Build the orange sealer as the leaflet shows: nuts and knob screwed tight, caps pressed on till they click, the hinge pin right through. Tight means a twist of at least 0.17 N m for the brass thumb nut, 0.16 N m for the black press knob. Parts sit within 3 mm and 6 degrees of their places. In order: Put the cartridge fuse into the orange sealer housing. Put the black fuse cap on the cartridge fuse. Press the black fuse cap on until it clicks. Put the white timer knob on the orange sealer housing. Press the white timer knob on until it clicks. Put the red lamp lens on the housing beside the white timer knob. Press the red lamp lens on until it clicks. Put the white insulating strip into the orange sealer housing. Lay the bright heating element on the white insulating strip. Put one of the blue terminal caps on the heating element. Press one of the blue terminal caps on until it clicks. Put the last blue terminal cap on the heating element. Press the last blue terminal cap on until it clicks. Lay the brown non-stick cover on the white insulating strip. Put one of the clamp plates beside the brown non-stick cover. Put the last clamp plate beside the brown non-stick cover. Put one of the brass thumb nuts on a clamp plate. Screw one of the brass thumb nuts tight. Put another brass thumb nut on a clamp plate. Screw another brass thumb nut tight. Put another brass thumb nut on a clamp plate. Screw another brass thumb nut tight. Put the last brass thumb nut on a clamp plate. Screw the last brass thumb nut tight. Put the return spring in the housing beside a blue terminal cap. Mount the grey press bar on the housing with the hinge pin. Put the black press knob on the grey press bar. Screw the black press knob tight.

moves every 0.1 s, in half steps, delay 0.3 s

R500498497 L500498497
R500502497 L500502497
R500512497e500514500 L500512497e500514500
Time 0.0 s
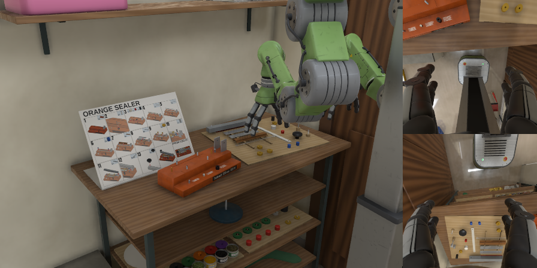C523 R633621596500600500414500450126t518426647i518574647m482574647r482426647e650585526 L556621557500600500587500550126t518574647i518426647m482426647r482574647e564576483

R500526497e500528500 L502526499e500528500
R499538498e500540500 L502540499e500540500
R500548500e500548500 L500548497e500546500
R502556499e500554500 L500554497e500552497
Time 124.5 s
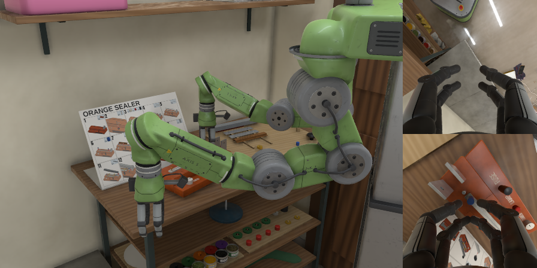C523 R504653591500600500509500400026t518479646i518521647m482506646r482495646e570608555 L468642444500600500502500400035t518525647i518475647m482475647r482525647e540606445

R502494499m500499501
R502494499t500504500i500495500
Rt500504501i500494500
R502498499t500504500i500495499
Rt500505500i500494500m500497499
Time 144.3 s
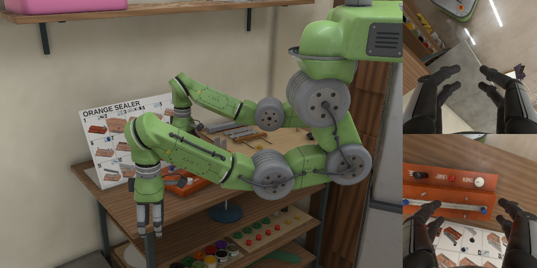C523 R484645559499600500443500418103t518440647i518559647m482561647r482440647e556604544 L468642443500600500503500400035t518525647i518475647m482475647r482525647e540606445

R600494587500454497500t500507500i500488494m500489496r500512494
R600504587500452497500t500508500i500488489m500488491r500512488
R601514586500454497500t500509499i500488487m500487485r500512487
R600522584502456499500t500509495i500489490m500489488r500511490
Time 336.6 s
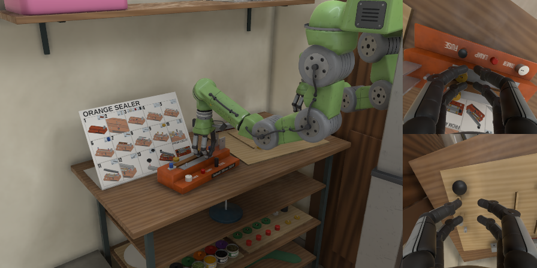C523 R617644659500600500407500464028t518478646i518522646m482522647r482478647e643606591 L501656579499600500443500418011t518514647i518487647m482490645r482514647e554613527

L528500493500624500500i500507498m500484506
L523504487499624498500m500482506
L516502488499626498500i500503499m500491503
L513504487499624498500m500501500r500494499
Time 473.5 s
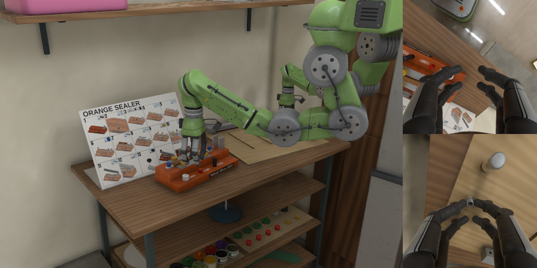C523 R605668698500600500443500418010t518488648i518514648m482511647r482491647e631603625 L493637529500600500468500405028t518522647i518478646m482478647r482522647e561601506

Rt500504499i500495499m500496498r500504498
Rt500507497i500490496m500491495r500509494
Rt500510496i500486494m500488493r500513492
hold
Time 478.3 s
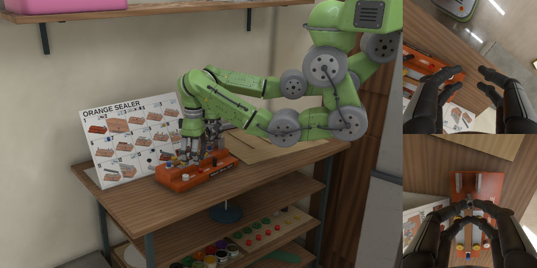C523 R506649597500600500571500430008t518489646i518513646m482506646r482495646e583589583 L492637529500600500468500405028t518522647i518478646m482478647r482522647e561601506

hold
R504500502
R507504505
R508508507
R505508506
R505508503
R503508500
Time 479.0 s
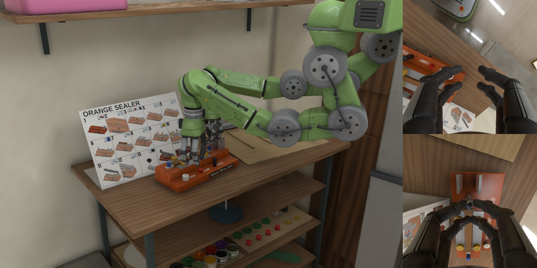C523 R507649597500600500571500430008t518489646i518513646m482506646r482495646e583589583 L492637529500600500468500405028t518522647i518478646m482478647r482522647e561601506

R504508499
R502504499
R502502499
R502502499
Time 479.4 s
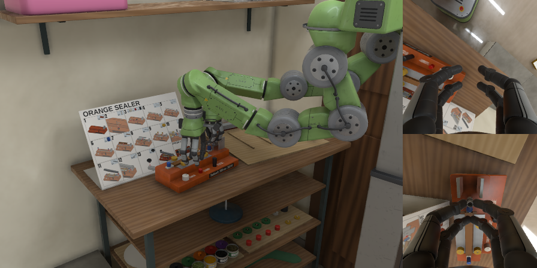C523 R507651598500600500571500430008t518489646i518513646m482506646r482495646e583590584 L492637529500600500468500405028t518522647i518478646m482478647r482522647e561601506

R504504499
R503504500
R503506500
R503508500
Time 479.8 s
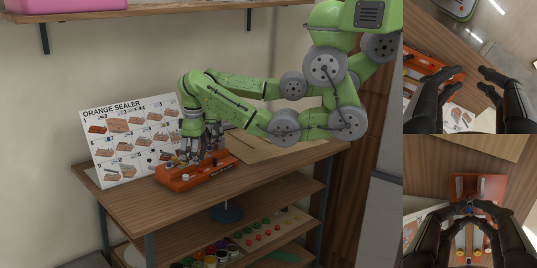C523 R507652598500600500572500430008t518489646i518513646m482506646r482495646e583590584 L492637529500600500468500405028t518522647i518478646m482478647r482522647e561601506

R504508499
R503506500
hold
hold
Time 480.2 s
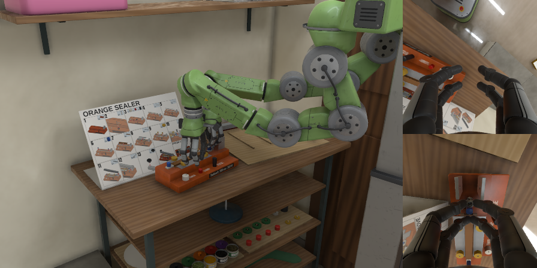C523 R507654598500600500571500430008t518489646i518513646m482506646r482495646e583591584 L492637529500600500468500405028t518522647i518478646m482478647r482522647e561601506

Rt500502498i500496498
Rt500497499i500502500
Rt500497499
Rt500496499i500502500
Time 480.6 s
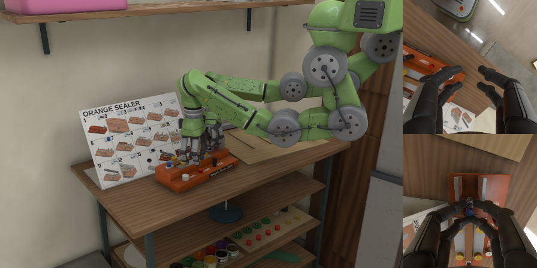C523 R507655598500600500571500430008t518489646i518513646m482506646r482495646e583592584 L492637529500600500468500405028t518522647i518478646m482478647r482522647e561601506

Rt500495500i500502500
Rt500494501i500503500
Ri500504500
Ri500504500
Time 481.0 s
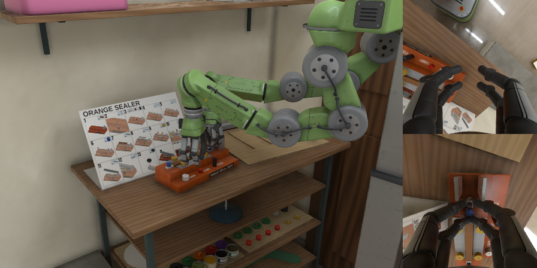C523 R507655598500600500571500430013t518485645i518515646m482506646r482495646e583592584 L492637529500600500468500405028t518522647i518478646m482478647r482522647e561601506

Rt500499501i500504501
hold
hold
R506474501t500499500i500502500m500515501r500483501
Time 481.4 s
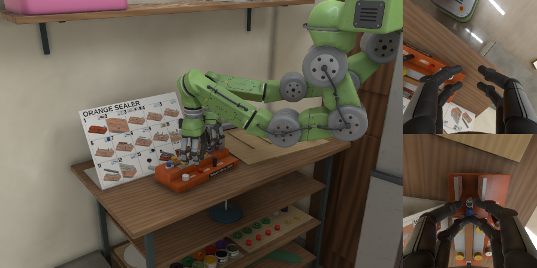C523 R507655598500600500571500430023t518480646i518518646m482506646r482495646e583592584 L492637529500600500468500405028t518522647i518478646m482478647r482522647e561601506

R507450499500498500500m500516501r500482501
R516440500500496500500r500483501
R530446502500492500500
R545456505500470500500r500497500
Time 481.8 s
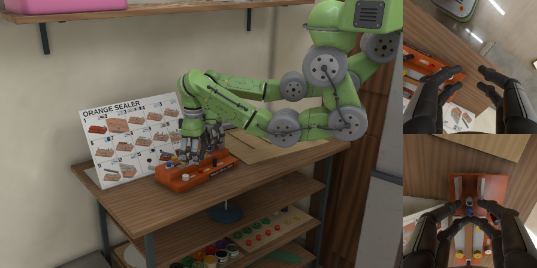C523 R507652598500600500572500430027t518479647i518521647m482510646r482491646e583591583 L492637529500600500468500405028t518522647i518478646m482478647r482522647e561601506

R561470506500446497500
R583490505500430497500
R605506506500422497500
R611530509500420497500
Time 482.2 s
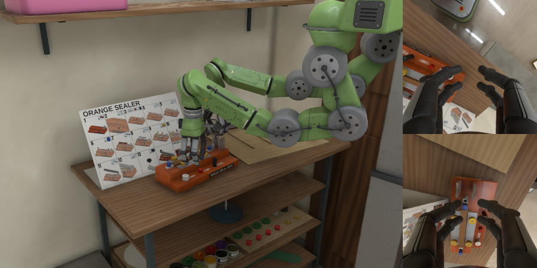C523 R513642599499600500581501442028t518478647i518522647m482522647r482478647e588590583 L492637529500600500468500405028t518522647i518478646m482478647r482522647e561601506

R606546508500422497500
R589550506500432497500
R568540505500446497500
R539524505499470498500
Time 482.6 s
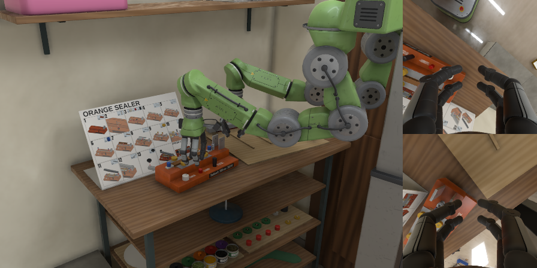C523 R534645600499600500600501492028t518478647i518522647m482522647r482478647e605595582 L492637529500600500468500405028t518522647i518478646m482478647r482522647e561601506

R517510502499488498500
hold
R502500499
hold
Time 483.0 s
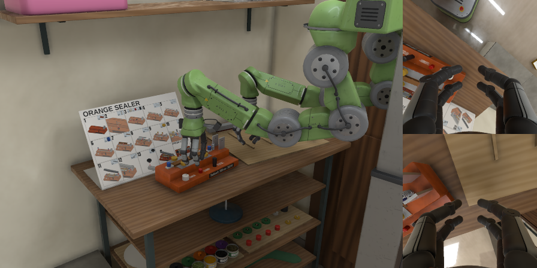C523 R545651601499600500597501523028t518478647i518522647m482522647r482478647e619600580 L492637529500600500468500405028t518522647i518478646m482478647r482522647e561601506

hold
hold
R503502498
hold
R503500500
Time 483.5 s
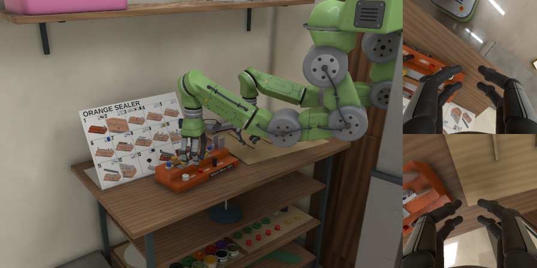C523 R545652601500600500597500524028t518478647i518522647m482522647r482478647e619600580 L492637529500600500468500405028t518522647i518478646m482478647r482522647e561601506

hold
hold
B500500496
B498498486
B496496472
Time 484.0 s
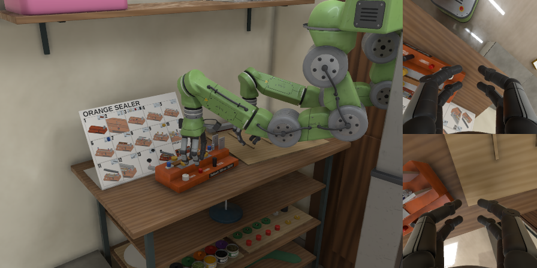C523 R545652601500600500597500524028t518478647i518522647m482522647r482478647e619600580 L492637529500600500468500405028t518522647i518478646m482478647r482522647e561601506

Re497484500 B493495458
B492494445
B490493434
B489492427
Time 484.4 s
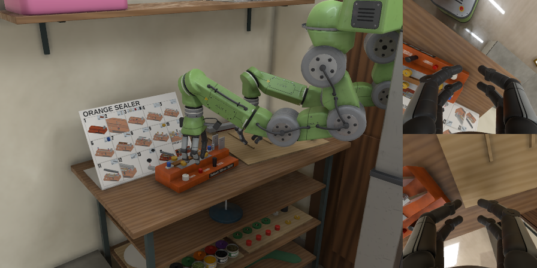C523 R549652604500600500598500520028t518478647i518522647m482522647r482478647e622600580 L493637534500600500465500406028t518522647i518478646m482478647r482522647e562601509

B488491425
B489491425
B489492428
B490493434
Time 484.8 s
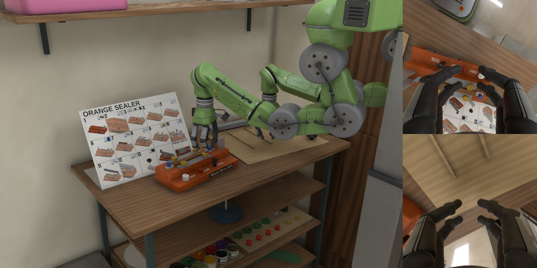C523 R570652617500600500600500502028t518478647i518522647m482522647r482478647e638599580 L503637558500600500449500414028t518522647i518478646m482478647r482522647e565601521

B491494444
B494495456
B496496470
B498498485
